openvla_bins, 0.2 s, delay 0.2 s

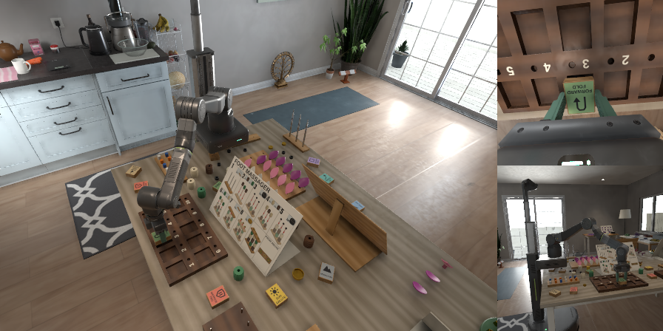R -363 285 1165, -3 76 65, 53 57 -63, 53. Base. Camera 1042, 3 -76 -65

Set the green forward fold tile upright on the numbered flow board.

129 131 130 128 126 126 97 128 128 128
